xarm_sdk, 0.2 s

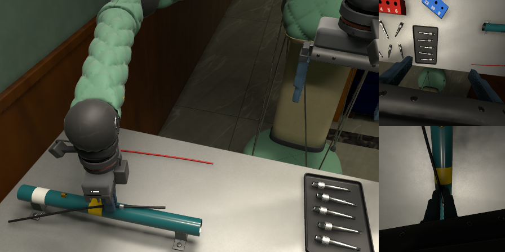R 1033 -337 930, 0 0 -100, -94 -35 0, 8. L 893 24 1192, 0 0 -100, 0 -100 0, 110. Camera 1381 -28 1515, -70 -28 -65, -37 93 1
right.set_servo_cartesian([1033.0, -336.9, 929.8, -179.7, 0.1, -69.8])
right.set_gripper_position(61)
left.set_servo_cartesian([892.9, 24.2, 1192.5, -179.8, 0.1, 0.0])
left.set_gripper_position(850)

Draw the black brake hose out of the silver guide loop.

right.set_servo_cartesian([1033.2, -336.6, 929.7, -179.7, 0.2, -69.8])
right.set_gripper_position(0)
left.set_servo_cartesian([893.1, 24.1, 1192.3, -179.9, 0.0, 0.0])
